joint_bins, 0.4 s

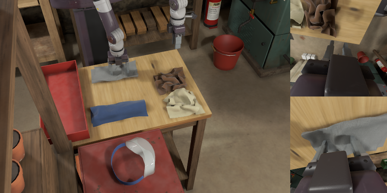R joints -35 58 35 65 1 23 40, 410 59 814, -1 0 -100, -10 -99 0, 74. L joints 22 49 3 103 2 24 -114, 450 347 957, 3 0 -100, -100 0 -3, 31. Torso joints 810. Base. Camera 1572 -66 1874, -66 15 -74, 24 97 -3

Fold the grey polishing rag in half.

127 127 129 130 126 127 129 209 128 128 128 128 128 128 128 83 128 128 128 128
